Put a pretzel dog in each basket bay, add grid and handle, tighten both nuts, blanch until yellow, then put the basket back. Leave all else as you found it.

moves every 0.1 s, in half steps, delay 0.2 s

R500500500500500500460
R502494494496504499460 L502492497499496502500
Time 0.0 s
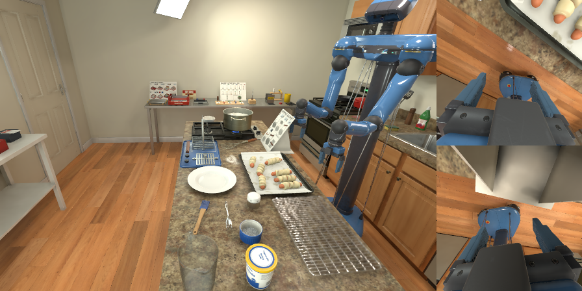C524 R647642628500600500453500589094e712608667 L654642510500600500454500589094e723591549

R503486485491510499460 L505482489499490504500
R504472472481520497500 L512466479499478509500
R507456454468532493460 L518446466500464514500
R510436442457540488473 L526430455499454519500
R517416435452544482500 L528420447498448521500
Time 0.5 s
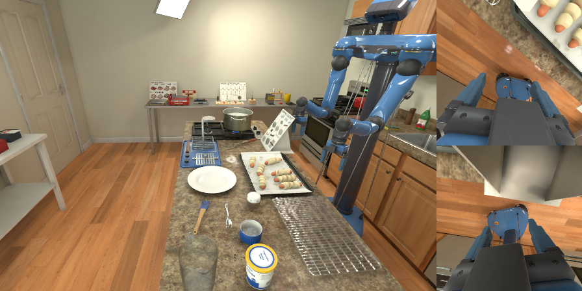C524 R647637623501599489464511593070e712608666 L655636507495600499443498582094e725592549

R522404438452546475500 L528416444497444522500
R522400445455542470500 L531416443497444522500
R517396453457540464500 L531416443499444523500
R509392461460540459500 L529416442499444523500
R491394467463542454500 L527416441498444521500
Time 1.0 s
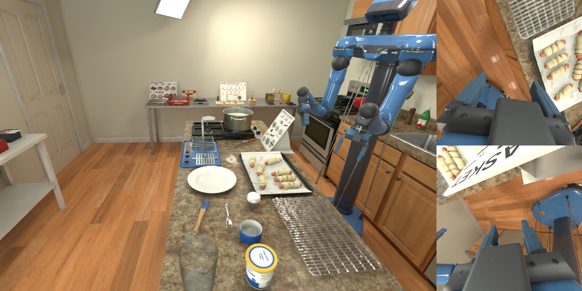C524 R652612606507584446510553584050e709608666 L663613491476597490411483543094e731593544

R467398473468544450500 L529414442498446521500
R442414483476544450500 L532414442497446522500
R417436491484542456500 L533414440497444522500
R400456498491538463500 L531420443498446521500
R394470504494534469500 L526428450498452518500
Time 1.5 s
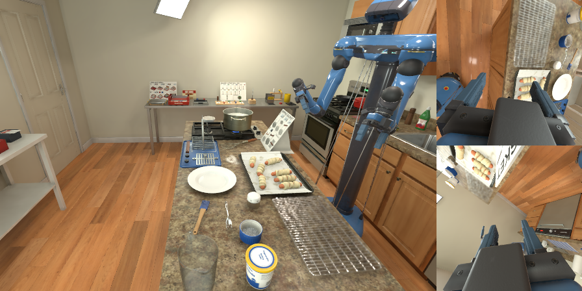C524 R644586599510560421565556552050e696605663 L672589475466590472407463493094e732590536

R392482510499534476500 L521442461497462515500
R392490514503532481500 L515462474498476511500
R391496516504532483500 L509480487499488504500
R392502522507532486500 L503492495
R393506527511530488500
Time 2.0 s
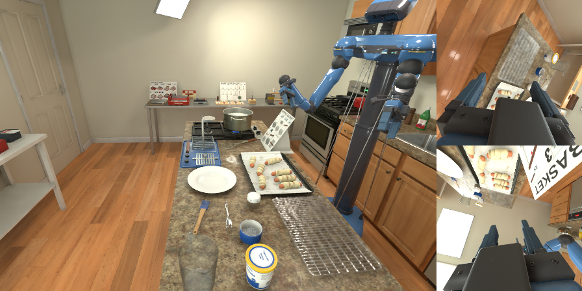C524 R614580602500557418590537525050e677597662 L677574464466584459422450463094e731585528

R393510534511528491500
R395512538513528492500
R397514542513530492500
R400512549514530493500
R403510555517528492500
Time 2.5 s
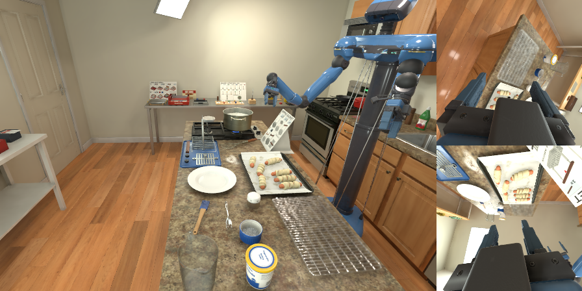C524 R585582610486565425597524502050e662587663 L678573464466585459422450462094e730585528

R406510562517528492500
R410510567517530492500
R416508572518528491500
R425504573520526492500
R443502563516522494500
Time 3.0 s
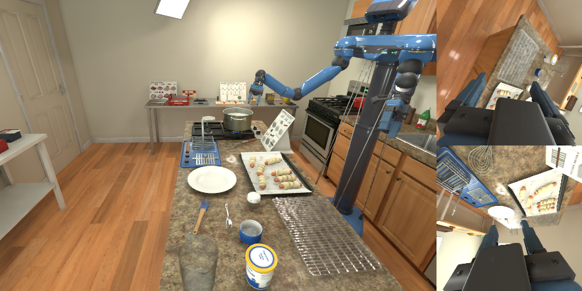C524 R559585627474577441596516478050e648574666 L678573464466585459422450462094e730585528

R466502544511514498500
R483500525507508500500
hold
hold
R500502500
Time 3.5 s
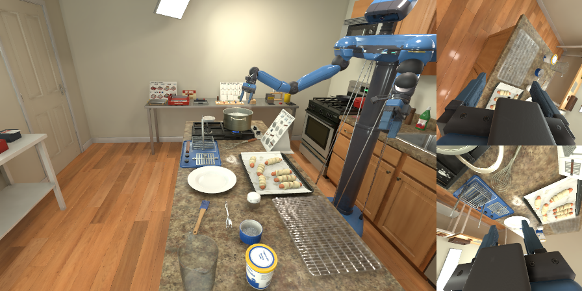C524 R547585639470583453593514466050e640563669 L677573464466585459422450462094e730585528

hold
R500500500
B500501500
B501504499
B503508498
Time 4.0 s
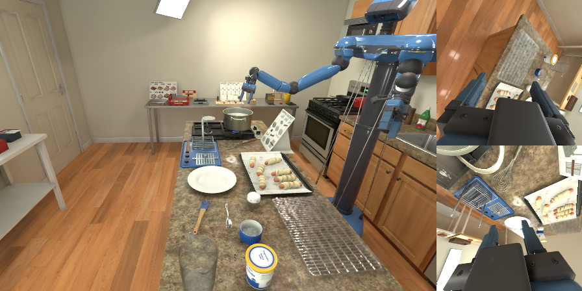C524 R547585639470583454593515466050e640563669 L677573464466585459422450462094e730585528

B505513497
B506517496
B507521495
B509525495
B510529494
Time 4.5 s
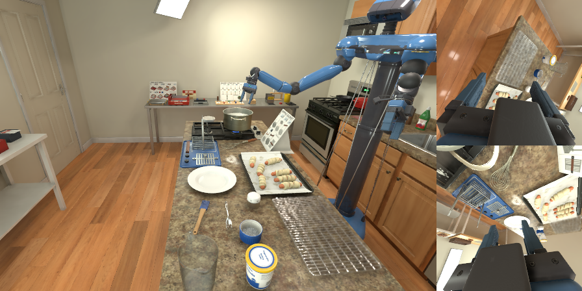C524 R548585635469583454593515465050e642563664 L677573458466584459421450463094e730585522

B511532493
B512536492
B514540491
B515543490
B516546490
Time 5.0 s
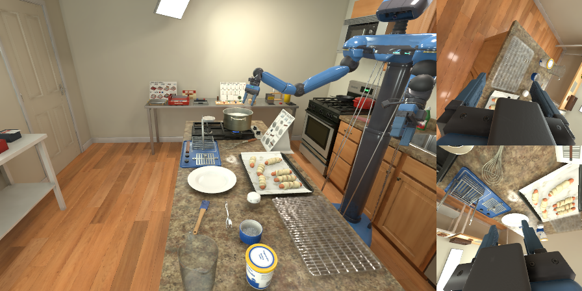C524 R551585622468583455592515463050e645563649 L675573442464584460420450465094e730585506

B517550489
B518552488
B519555487
B520557487
B521559487
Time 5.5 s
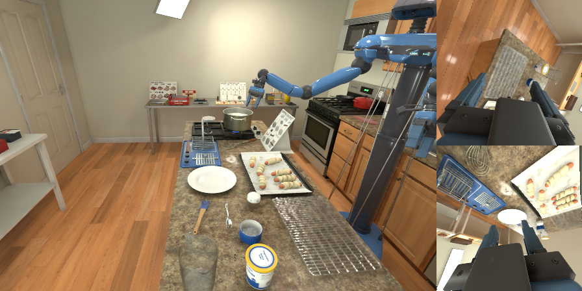C524 R555585602466583456590515459050e650563627 L671573417463584462419450469094e729585479

B522562487
B522564486
B523565485
B524566485
B524568485
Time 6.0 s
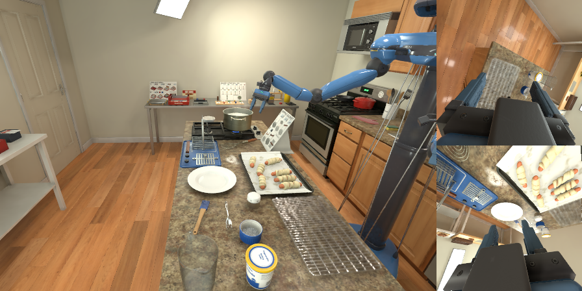C524 R559585577464583458588515454050e654563597 L664573386461585464417450473094e726585446

B524568485
B524568484
B524569484
B524569485
B524569485
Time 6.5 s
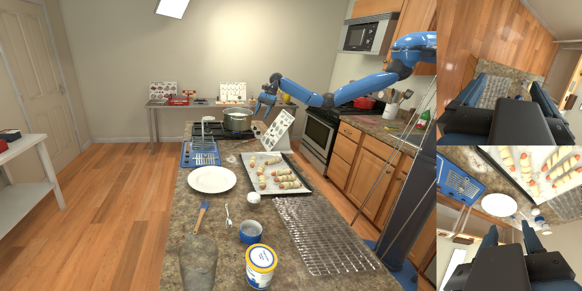C524 R561585549461583460585515449050e657563564 L654573352459585466416450478094e720585409

B525569484
B524568484
B524567485
B523566486
B523565486
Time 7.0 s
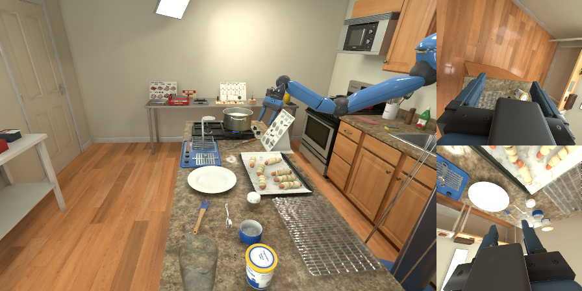C524 R561585521459583463581515444050e659563529 L643573318457585469415450483094e711585371

B522563486
B522561486
B521559486
B520557487
B519555488
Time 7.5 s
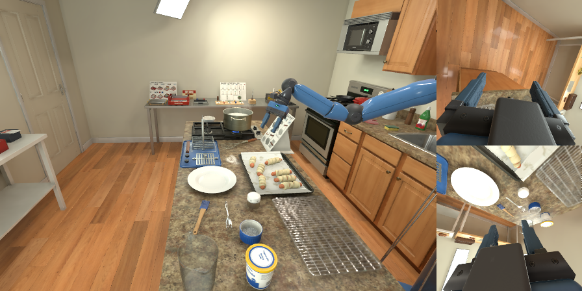C524 R560585495457583465578515439050e658563498 L631573288455585471414450488094e702585336

B518552488
B517548489
B516545490
B514543491
B513539491
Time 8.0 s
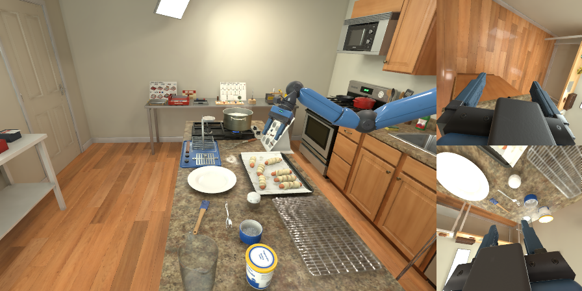C524 R558585473456583467575515436050e656563471 L619574264454585473414450492094e692585308

B512535492
B511532493
B510529494
B509524495
B507520495
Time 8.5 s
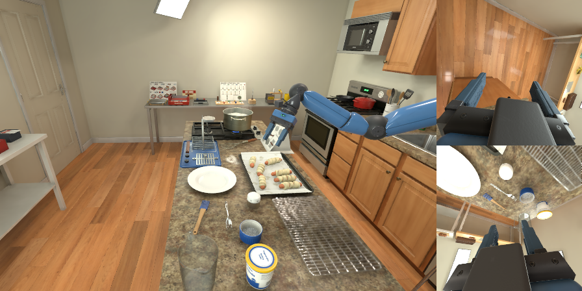C524 R557585459455583469573515434050e654563453 L611574247453585475413450495094e685585289

B505516496
B504512497
B503508499
hold
B500502497
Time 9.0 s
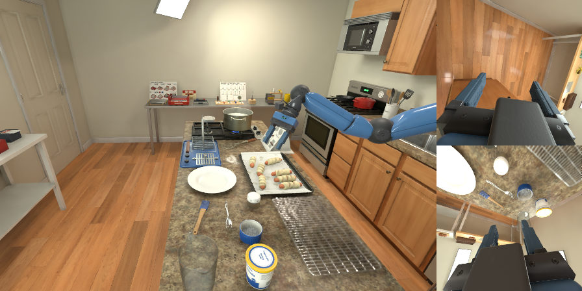C524 R555585452454583469572515432050e653563444 L606574240453585476413450496094e681585279

B500505492
B500511486
B500516480
B500520473
B501525466
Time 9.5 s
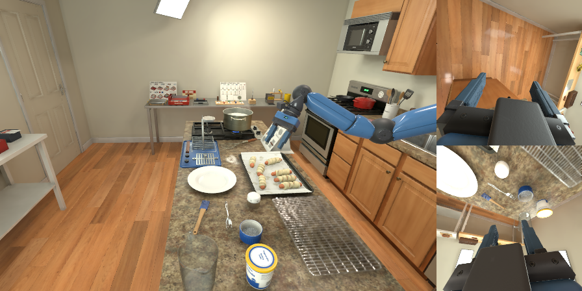C524 R559585456453583470570515430050e655563443 L603573242452584477413450499094e679585277

B501530460
B501534455
B502537449
B503541444
B503545439
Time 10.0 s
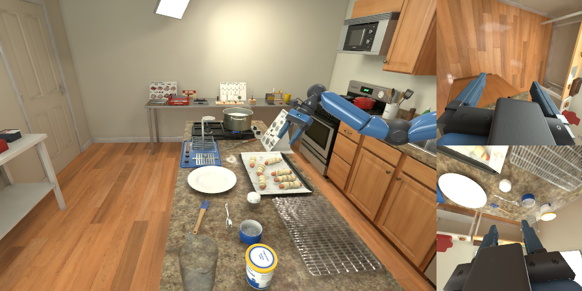C524 R575585466449583478559515421050e667563440 L587573248449585484414450512094e668585273

B503548435
B503551431
B503554428
B504556424
B504557422
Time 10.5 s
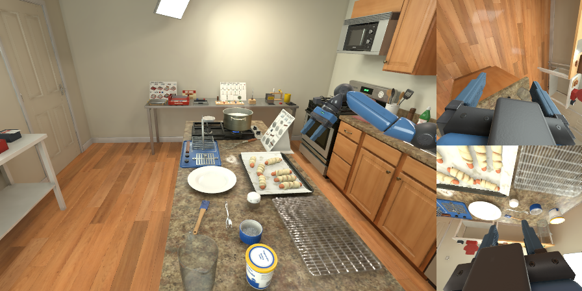C524 R605585480445583491537515408050e687563432 L563573266447585498420450533094e648585270

B504559420
B505560419
B505561418
B505561417
B505561417
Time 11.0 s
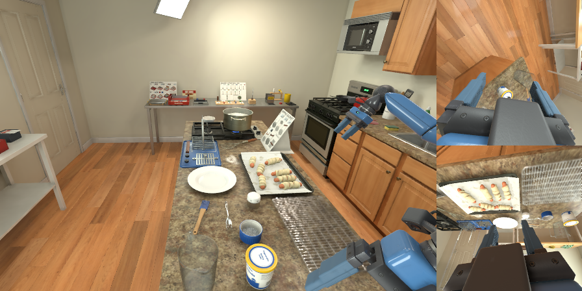C524 R646585486445583508508515401050e709563416 L540573295448584514434450556094e623585273

B505560418
B504559420
B504557422
B504556424
B503554427
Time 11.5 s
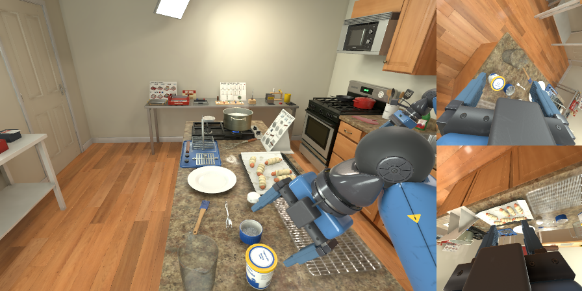C524 R687585479451583525476515404050e725563392 L527573331455585529454450574094e598585284

B503551431
B503548435
B503545439
B502541444
B502538449
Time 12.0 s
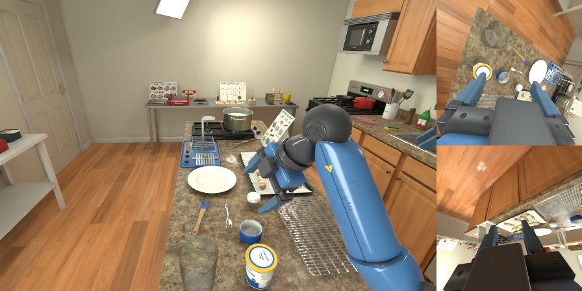C524 R719585463459583537451515414050e733563368 L525573363465585540476450583094e581585299

B501534454
B501529460
B501525466
B500521472
B500516479
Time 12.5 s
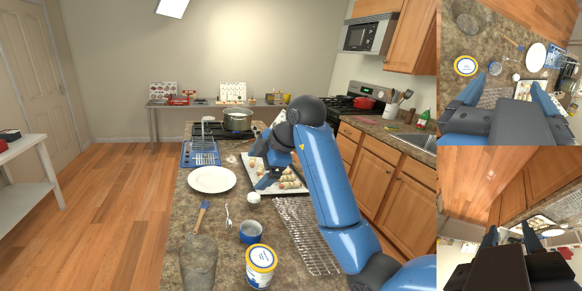C524 R738585448467583544437515424050e734563351 L529573385473585546491450586094e572585312

B500510486
B500506492
hold
B500504500
B500509500
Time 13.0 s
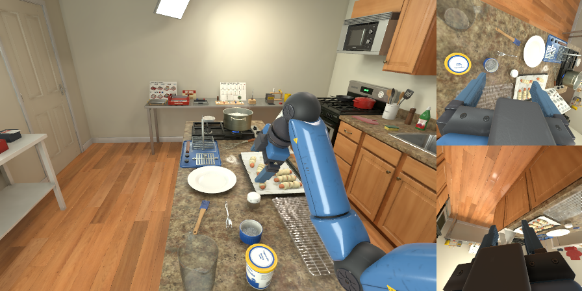C524 R743585442469583546432515428050e734563345 L531574392476585548496450587094e569585318

B500514500
B500519500
B500525500
B500529500
B500533500
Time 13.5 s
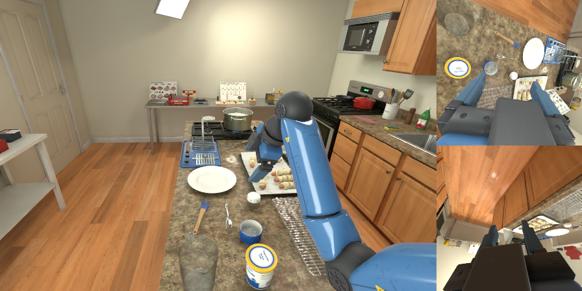C524 R737585441469583546432515428050e728563344 L525573391475584548497450587094e563585317

B500537500
B500541500
B500545500
B500549499
B500553499
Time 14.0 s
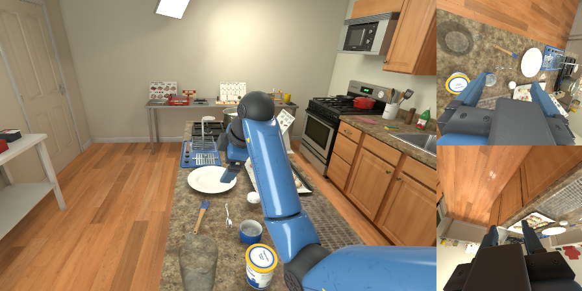C524 R717585440469583546432515428050e709563343 L504573390475584548497450587094e544585316

B500556500
B500558500
B500559500
B500562500
B500564499
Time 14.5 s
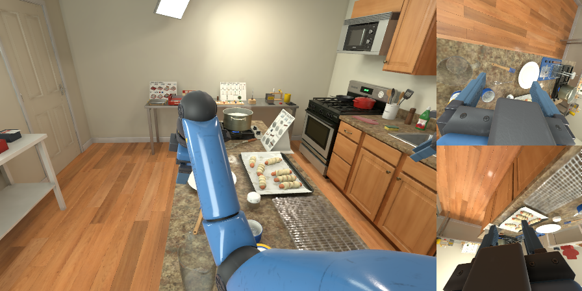C524 R686585437469583546432515428050e679563340 L473573388476585548497450587094e514585314

B500565499
B500565500
B500566500
B500566499
B500566499
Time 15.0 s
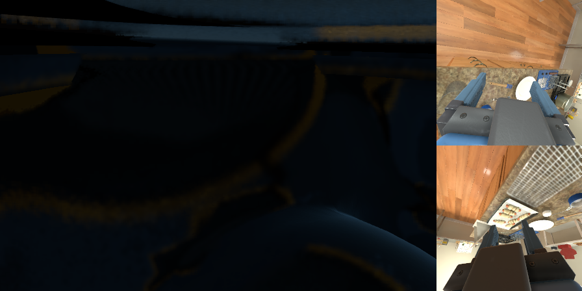C524 R650585434469583546432515428050e644563338 L437573385476585548497450587094e479585311

B500566500
B500564500
B500562500
B500560499
B500558499
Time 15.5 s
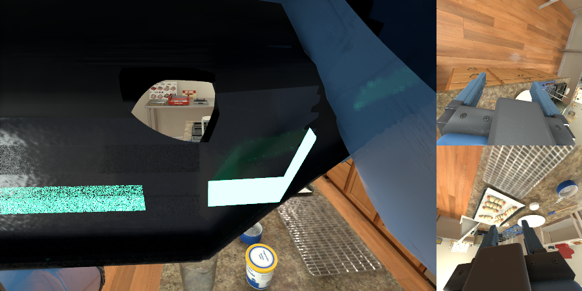C524 R614585432470583546432515428050e607563335 L401573383476585548497450587094e442585309

B500556500
B500553500
B500550500
B500546500
B500542500
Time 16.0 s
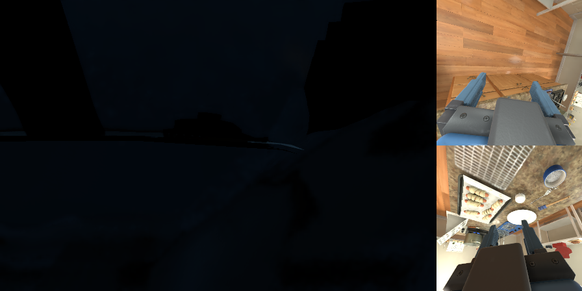C524 R583585429470583546432515429050e575563332 L370573381476585548497450587094e411585307

B500538499
B500535499
B500530500
B500525500
B500520500
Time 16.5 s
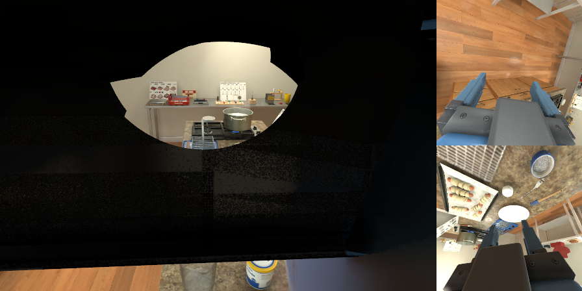C524 R561585428470583546432515429050e553563331 L348573379476585548497450587094e388585305

B500516500
B500510500
B500505500
B501503499
B502506494
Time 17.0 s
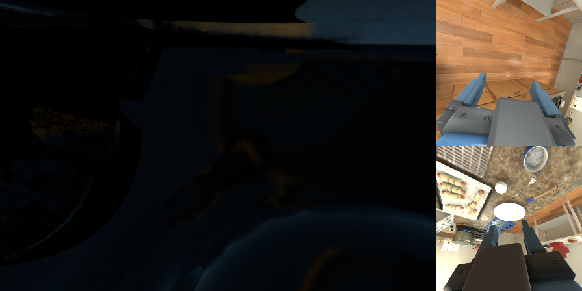C524 R552585427470583546432515429050e542563330 L339574379476585548497450587094e377585304

B504513487
B506520481
B508526475
B510532469
B512539464
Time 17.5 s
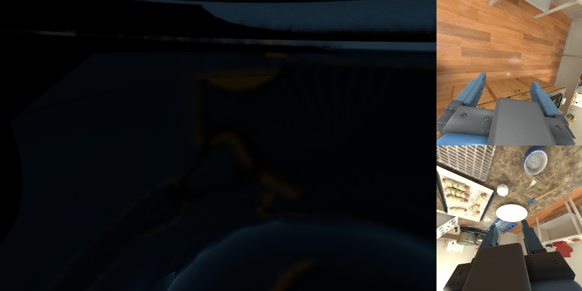C524 R556585424472583548428515432050e540563328 L341573386478584549501450587094e374585309

B514544458
B516547453
B518551449
B519556445
B520560441
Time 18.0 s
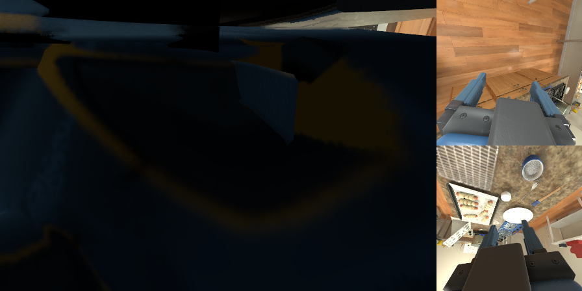C524 R560585414480583552418515444050e531563322 L342573410486584552515450585094e364585327

B521562439
B522565437
B523566436
B524567435
B524566435
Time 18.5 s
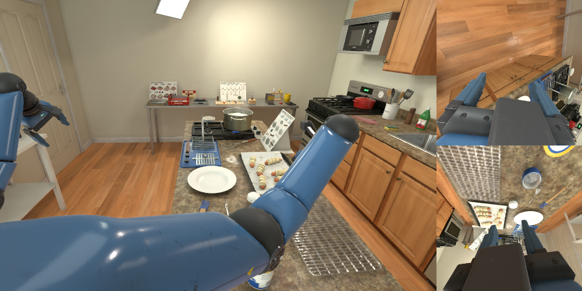C524 R564585397492583555408515465050e515563314 L351573444499584554534450580094e354585358

B523566435
B522565436
B521562438
B521560440
B519557445
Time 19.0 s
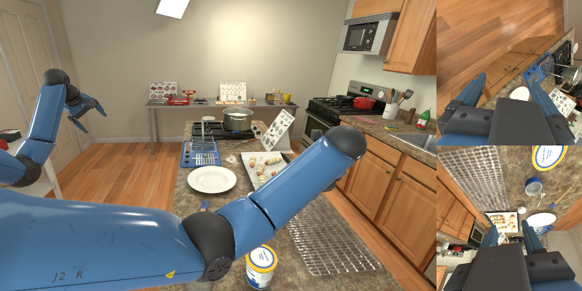C524 R565585379506583555402515489050e497563311 L370574478512585552553450569094e352585393

B518554448
B517549452
B515544456
B512539462
B510534467
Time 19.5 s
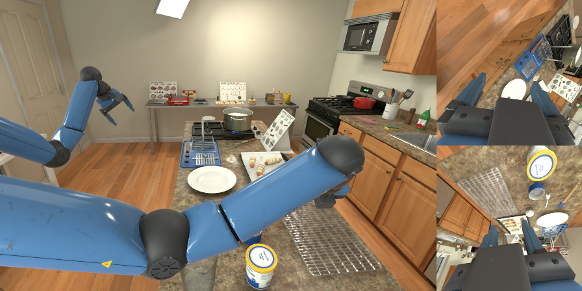C524 R562585364517583552402515509050e481563311 L392574501522585548566450556094e357585422

B508528473
B506521480
B504514486
B503508492
hold
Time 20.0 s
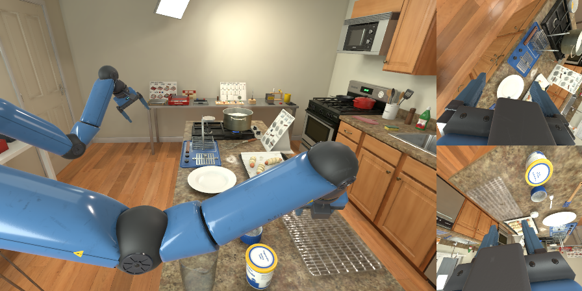C524 R560585357523583550403515519050e473563313 L405574511527585546572450549094e362585438

hold
hold
hold
hold
hold
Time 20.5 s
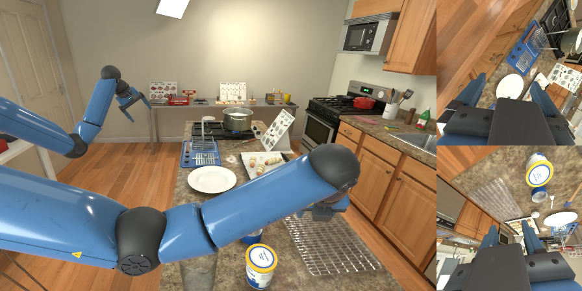C524 R560585355523583550403515520050e472563313 L407573511528585546572450548094e363585440

hold
hold
hold
hold
hold
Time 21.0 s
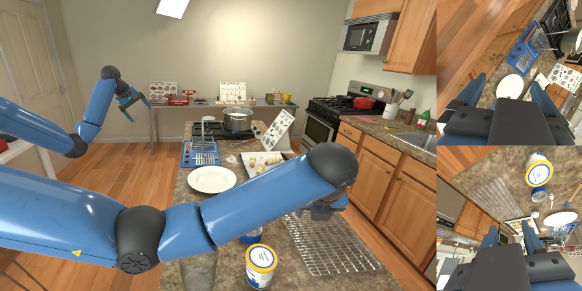C524 R560585356523583550403515520050e472563313 L406573511528585546572450548094e363585440

B502501502
B504503504
B507504506
B509505507
B511506509
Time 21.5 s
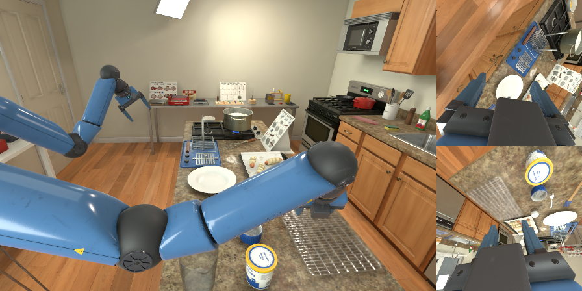C524 R560585358523583551403515520050e472563315 L405573512527584546572450549094e363585441

B513508511
B516509513
B517510515
B519511517
B521513518
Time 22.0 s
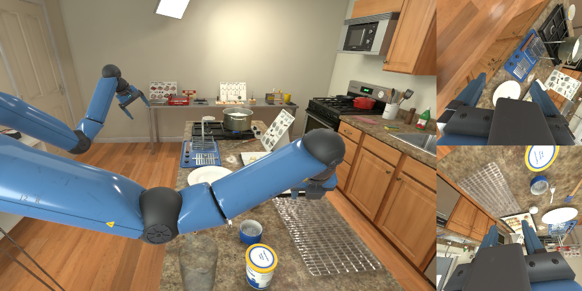C524 R562585375521583551402515516050e476563327 L401573522526584547570450552094e362585449

B523514519
B524514521
B526515523
B527516523
B528517524
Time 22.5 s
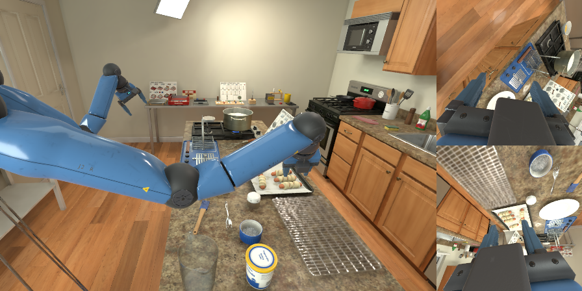C524 R564585405517583553401515508050e481563349 L392573540522585549565450557094e358585462

B529518525
B530518526
B530518526
B531519527
B532519528
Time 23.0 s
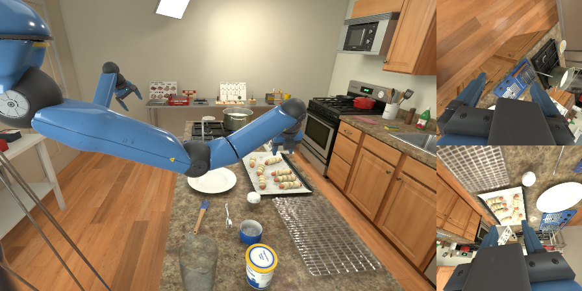C524 R563585443512583554401515498050e486563379 L379573561517585551560450563094e353585480

B532519528
B532519527
B532520527
B531519528
B531518527
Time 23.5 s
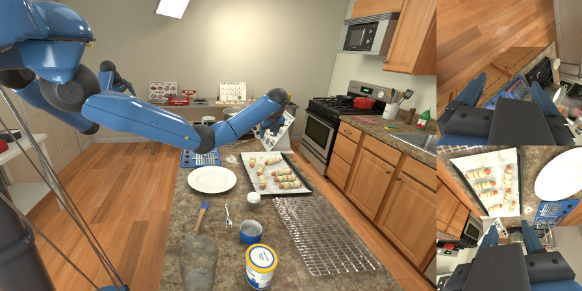C524 R557585485506583555402515488050e488563413 L362573582512585552553450569094e345585499

B531518526
B530518526
B528517525
B527517524
B526516522
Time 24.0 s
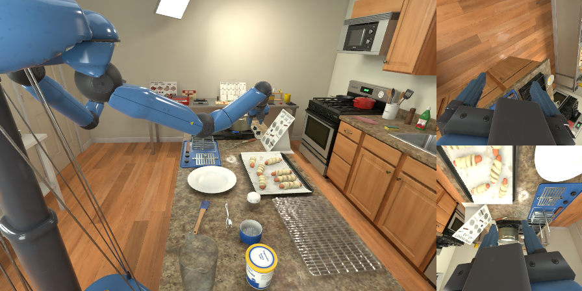C524 R548585525500583555404515478050e486563446 L343573601506585553545450574094e335585517

B525515522
B524514521
B522513519
B520512517
B518511516
